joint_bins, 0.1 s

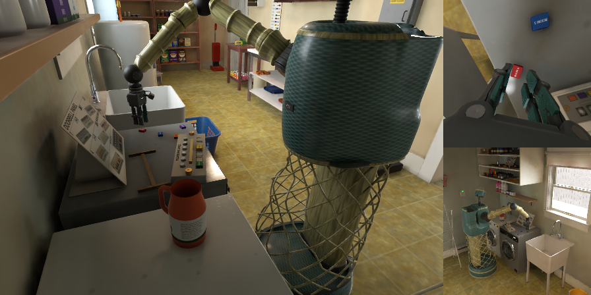R joints 132 43 14 95 124 50 52, 745 -487 65, -1 0 -100, 56 83 -1, 30. Torso joints 668. Base. Camera 718 813 573, -26 -84 -47, -96 29 1

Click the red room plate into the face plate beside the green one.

127 127 127 128 129 126 128 69 128 128 128 128
